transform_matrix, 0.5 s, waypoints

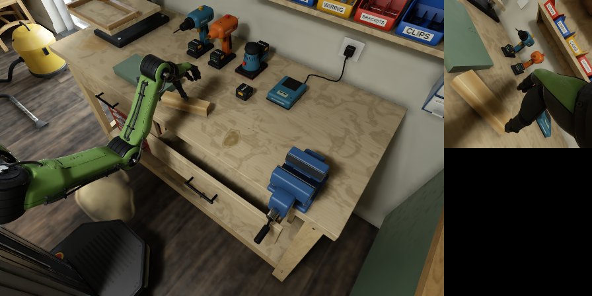R 689 -116 999, 27 -22 -94, 88 45 15, 82, tips 14 -2 124, 21 94 127, 4 95 125, -13 96 122. Camera 163 -702 1651, 47 38 -80, 63 -78 -1
matrix: -0.389 0.880 0.273 0.689 0.866 0.451 -0.217 -0.116 -0.314 0.152 -0.937 0.999; gripper: 0.082; thumb: 0.014 -0.002 0.124; index: 0.021 0.094 0.127; middle: 0.004 0.095 0.125; ring: -0.013 0.096 0.122

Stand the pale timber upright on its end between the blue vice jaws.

matrix: -0.398 0.876 0.273 0.687 0.864 0.457 -0.209 -0.089 -0.308 0.153 -0.939 0.962; index: 0.021 0.099 0.125; middle: 0.004 0.096 0.126
